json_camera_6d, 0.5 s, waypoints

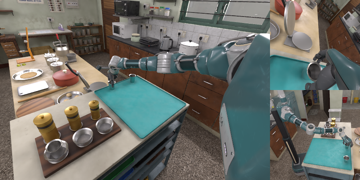R -178 -55 962, -5 83 56, -34 -54 77, 70, tips 15 4 124, 24 90 126, 6 89 125, -10 41 66, -22 39 59. Base. Camera 559, 5 -83 -56
{"arm": {"position": [-0.178, -0.055, 0.962], "rotation": [-0.940, 0.152, -0.304, -0.337, -0.537, 0.773], "gripper": 0.070, "thumb": [0.015, 0.004, 0.124], "index": [0.024, 0.090, 0.126], "middle": [0.006, 0.089, 0.125], "ring": [-0.010, 0.041, 0.066], "little": [-0.022, 0.039, 0.059]}, "base": [0.000, 0.000, 0.000]}

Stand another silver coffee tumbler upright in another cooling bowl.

{"arm": {"position": [-0.177, -0.055, 0.963], "rotation": [-0.940, 0.151, -0.304, -0.337, -0.537, 0.773], "gripper": 0.057, "thumb": [0.015, 0.012, 0.124], "index": [0.024, 0.084, 0.126], "middle": [0.006, 0.082, 0.125], "ring": [-0.010, 0.041, 0.066], "little": [-0.022, 0.039, 0.059]}, "base": [0.000, 0.000, 0.000]}
